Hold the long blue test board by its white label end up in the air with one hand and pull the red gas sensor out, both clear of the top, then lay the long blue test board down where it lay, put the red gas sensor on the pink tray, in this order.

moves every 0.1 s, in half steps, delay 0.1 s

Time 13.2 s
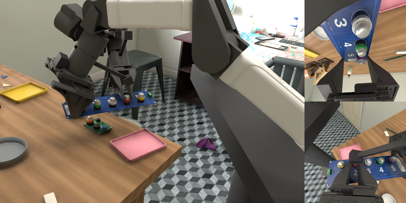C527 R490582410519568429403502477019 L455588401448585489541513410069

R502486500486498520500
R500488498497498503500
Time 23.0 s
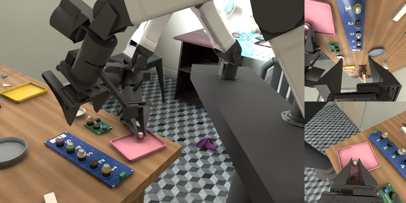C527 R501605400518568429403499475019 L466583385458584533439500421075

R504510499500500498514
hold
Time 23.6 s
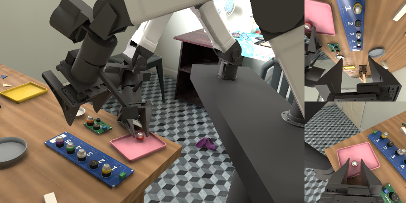C527 R501604400517568429403499475033 L466583385458584533439500421075

R504510501
R504498501
R508484498
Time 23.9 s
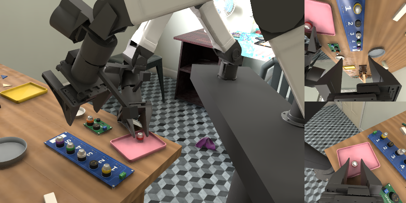C527 R501604400517568429403499475033 L466583385458584533439500421075

R506462501
R499440506
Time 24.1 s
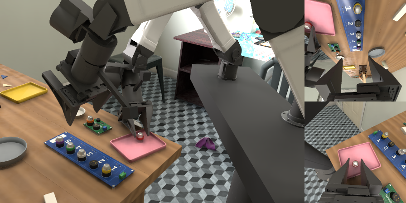C527 R502602400518568429403500475033 L466583385458584533439500421075

R497426521
R491422541
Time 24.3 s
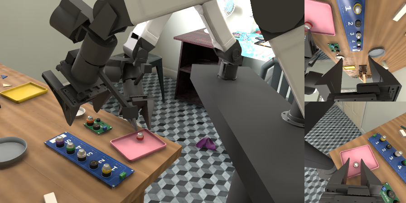C527 R502595402519568429403500475033 L466583385458584533439500421075

R486426558
R489432562
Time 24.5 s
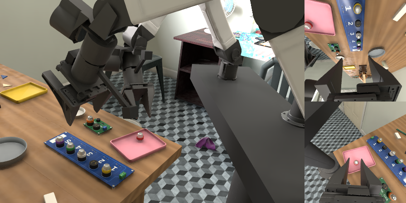C527 R501588408518568429403500475033 L466583385458584533439500421075

R494448548
R496462530
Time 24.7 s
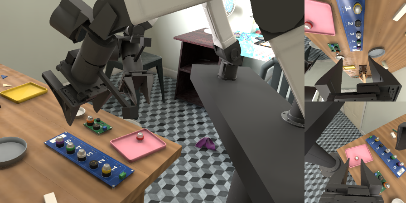C527 R500583413519568429403500475033 L466583385458584533439500421075

R495478515
hold
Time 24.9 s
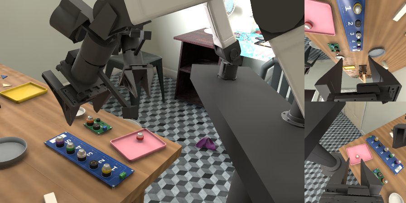C527 R500582415519568429403500475033 L466583385458584533439500421075

hold
hold
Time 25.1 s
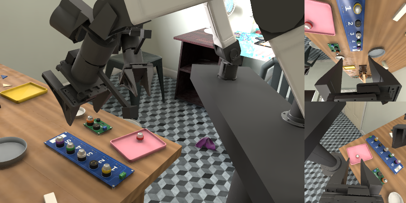C527 R500582415519568429403501475033 L466583385458584533439500421075

hold
hold
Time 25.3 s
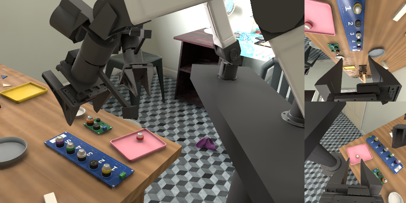C527 R500582415519568429403501475033 L466583385458584533439500421075

hold
hold
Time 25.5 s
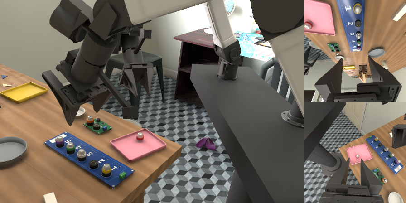C527 R500582415519568429403501475033 L466583385458584533439500421075

hold
hold
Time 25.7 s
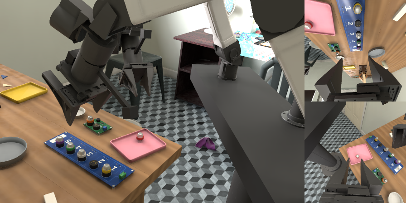C527 R500582415519568429403501475033 L466583385458584533439500421075

done
